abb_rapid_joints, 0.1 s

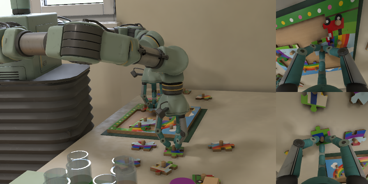R joints 95 36 -111 87 -110 86 74, 554 -226 32, 0 0 -100, -65 76 0, 19, tips 0 -17 147, 15 9 147, -15 9 147. L joints 82 33 -88 108 -133 109 133, 464 125 46, 0 0 -100, -5 100 0, 7, tips 0 12 146, 11 -6 146, -9 -5 147. Torso joints 250. Base. Camera 600 -1228 439, -14 96 -24, 99 13 -5
T_ROB_R: MoveAbsJ [95.4,35.8,-111.1,86.7,-109.7,86.0,74.2], vmax, fine, tool0;
T_ROB_R: g_MoveTo 18.5;
T_ROB_R: Set_thumb [0.0,-16.8,146.8];
T_ROB_R: Set_index [15.0,8.6,146.7];
T_ROB_R: Set_middle [-15.5,8.7,146.8];
T_ROB_L: MoveAbsJ [81.9,32.6,-87.9,108.5,-132.7,109.1,133.4], vmax, fine, tool0;
T_ROB_L: g_MoveTo 6.8;
T_ROB_L: Set_thumb [0.0,11.6,146.0];
T_ROB_L: Set_index [10.9,-6.0,146.5];
T_ROB_L: Set_middle [-9.0,-4.9,146.6];
Set_torso [250.0];
Set_base [0.0,0.0,0.0];

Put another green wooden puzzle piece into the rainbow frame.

T_ROB_R: MoveAbsJ [94.3,35.8,-111.1,86.6,-110.2,85.1,74.7], vmax, fine, tool0;
T_ROB_R: g_MoveTo 10.1;
T_ROB_R: Set_thumb [0.0,-11.9,146.8];
T_ROB_R: Set_index [10.5,6.1,146.7];
T_ROB_R: Set_middle [-10.5,6.3,146.7];
T_ROB_L: MoveAbsJ [80.3,32.5,-88.2,107.9,-133.7,108.0,134.1], vmax, fine, tool0;
T_ROB_L: g_MoveTo 0.0;
T_ROB_L: Set_thumb [0.0,4.6,142.7];
T_ROB_L: Set_index [-0.2,-0.4,140.8];
T_ROB_L: Set_middle [2.2,0.6,140.2];
Set_base [0.1,0.2,0.0];
